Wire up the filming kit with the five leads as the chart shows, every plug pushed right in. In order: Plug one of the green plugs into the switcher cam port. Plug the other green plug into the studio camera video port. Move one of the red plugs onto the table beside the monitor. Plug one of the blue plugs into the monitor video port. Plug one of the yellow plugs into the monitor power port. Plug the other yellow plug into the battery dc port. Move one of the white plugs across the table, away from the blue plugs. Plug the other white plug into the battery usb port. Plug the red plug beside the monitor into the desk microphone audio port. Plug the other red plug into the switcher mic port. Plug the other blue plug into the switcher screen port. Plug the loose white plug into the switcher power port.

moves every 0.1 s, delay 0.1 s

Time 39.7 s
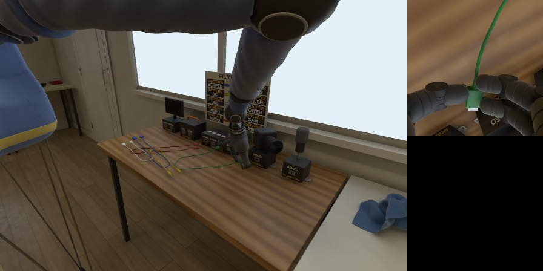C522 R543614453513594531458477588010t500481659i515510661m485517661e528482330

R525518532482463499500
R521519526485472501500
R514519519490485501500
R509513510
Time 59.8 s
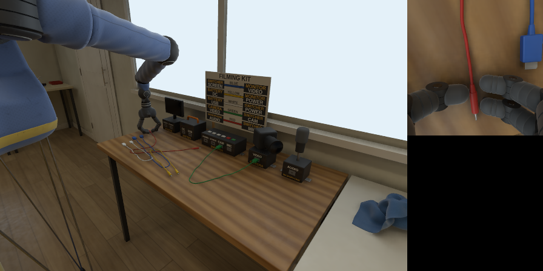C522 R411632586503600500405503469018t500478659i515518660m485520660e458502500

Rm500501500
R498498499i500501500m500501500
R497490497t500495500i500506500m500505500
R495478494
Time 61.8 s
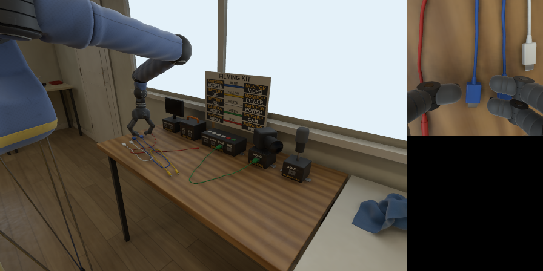C522 R403630565491599495411489455031t500472659i515526660m485526660e473503491

R498509499
R498505499
R499503499500500500500
R499503499m500502501
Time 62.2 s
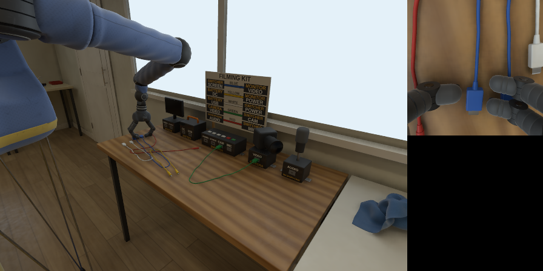C522 R403632565490599495411489455031t500472658i515526660m485525659e472504491

hold
Rt500499501
Rm500503502
hold
Rt500498502
R498503498m500503502
R498505498
R498506498t500504501i500495499m500497501
R498507498i500495500m500496501
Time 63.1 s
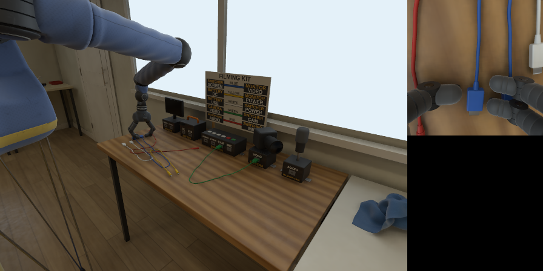C522 R403632565490599495411489455031t500473658i515526660m485525659e472504491

Ri500495500
Rt500502501i500495500m500496501
Ri500495500m500496501
Rt500502502i500495500m500496501
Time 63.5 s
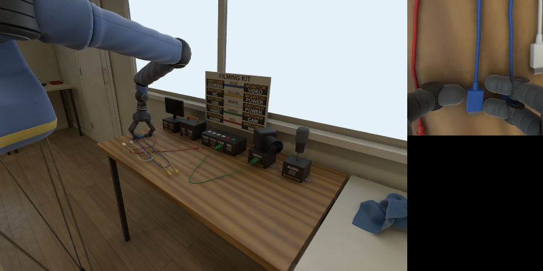C522 R403632565490599495411489455020t500477657i515520660m485520659e472505491

Rt500502502i500495500m500496501
Rt500497502i500495500m500502501
Ri500495500
Rt500497502i500495500
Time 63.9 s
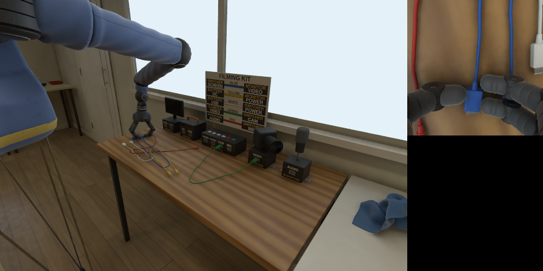C522 R403632565490599495411489455015t500478656i515514660m485518659e472505491

Ri500495500
Ri500495500
Rt500505500i500496497m500497499
Rt500511497i500492495m500492497
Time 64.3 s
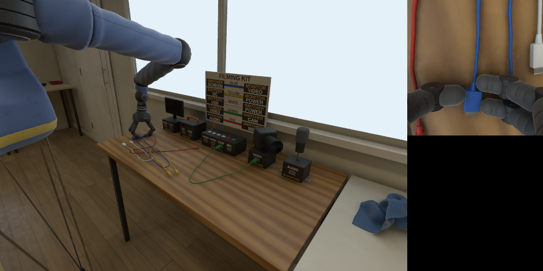C522 R402633565490599495411489455014t500477656i515509660m485518659e472505491

Rt500516494i500488492m500487495
hold
Rt500515494
Ri500488493m500487495
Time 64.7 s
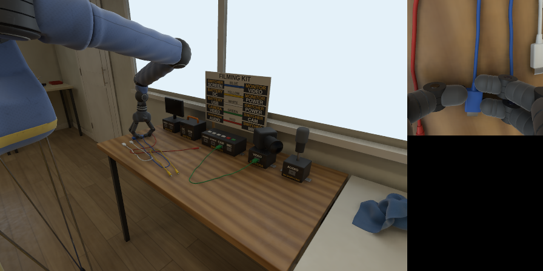C522 R403632565491599495411489455011t500480657i515509659m485517659e472505491

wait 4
R498502498
R498497497
R498487498500501500500
R500472500502504500500t500516492i500487493m500486494
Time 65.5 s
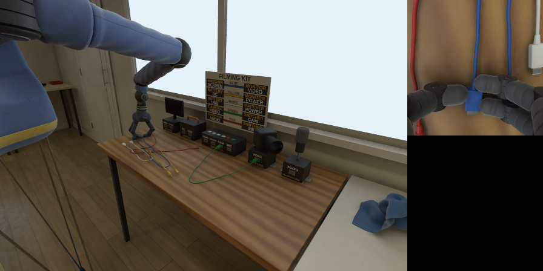C522 R402629565490599496411490456010t500480658i515508660m485517660e473504491

R505462504504513499500e516481493
R512461510508527499500
R518470518508540501500
R526486526504548503500
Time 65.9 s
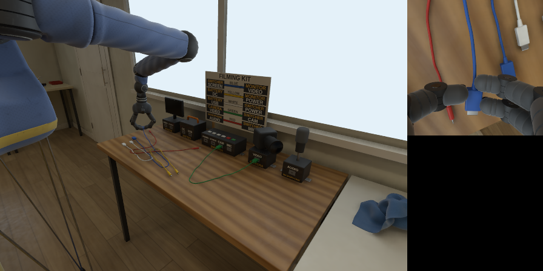C522 R408616569492599509401493491010t500480658i515508660m485517660e482498485

R530501531498550504500
R530510532493549504500e484517509
R526515529491541503500
R520518523493526501500t500517491i500486492m500485493
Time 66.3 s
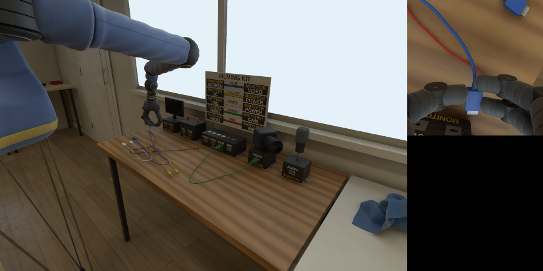C522 R421619583492600505419490558010t500480658i515508660m485517660e478505487

R514517516496513500500
R510511509498505499500
R506504505
hold
